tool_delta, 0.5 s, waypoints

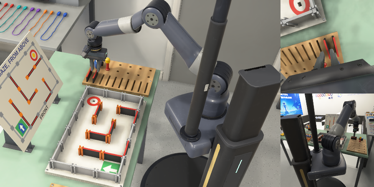R -149 1107 1345, 0 100 -1, -98 1 20, 20. Base. Camera 1168, 5 68 73, 100 -7 0

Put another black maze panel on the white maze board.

R500500532500499501500 B500500500
